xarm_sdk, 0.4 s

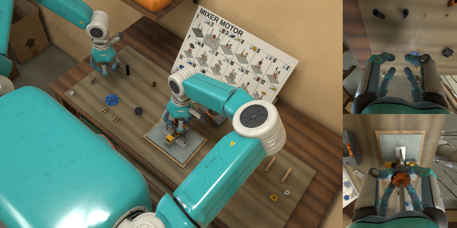R 417 -53 134, -1 0 -100, -71 71 1, 33, tips 0 -23 123, 26 0 122, 0 23 123, -20 0 122. L 425 298 119, 0 0 -100, 71 -71 0, 32, tips 0 23 123, 22 0 123, 0 -22 123, -23 0 123. Base. Camera -55 -352 1034, 45 31 -84, 64 -77 6
right.set_servo_cartesian([417.1, -52.8, 134.5, 179.5, -0.4, -134.9])
right.set_gripper_position(221)
right.move_thumb(0.0, -22.9, 122.7)
right.move_index(26.5, 0.0, 122.3)
right.move_middle(0.0, 23.2, 122.5)
right.move_ring(-20.5, 0.0, 121.9)
left.set_servo_cartesian([425.0, 298.2, 119.3, 179.8, -0.1, 45.1])
left.set_gripper_position(214)
left.move_thumb(0.0, 22.6, 123.2)
left.move_index(22.5, 0.0, 123.0)
left.move_middle(0.0, -22.5, 123.0)
left.move_ring(-22.6, 0.0, 123.3)
base.move(0.0, 0.0, 0.0)

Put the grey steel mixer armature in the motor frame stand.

right.set_servo_cartesian([415.8, -52.5, 128.1, 179.5, -0.4, -134.9])
right.set_gripper_position(123)
right.move_thumb(0.0, 8.9, 101.4)
right.move_index(-16.5, 1.0, 89.3)
right.move_middle(2.0, -18.8, 87.4)
right.move_ring(17.5, 1.0, 91.8)
left.set_servo_cartesian([424.7, 298.1, 119.5, 179.8, -0.1, 45.1])
left.move_thumb(0.0, 23.0, 123.4)
left.move_index(22.6, 0.0, 123.3)
left.move_middle(0.0, -22.5, 123.3)
left.move_ring(-22.5, 0.0, 123.5)
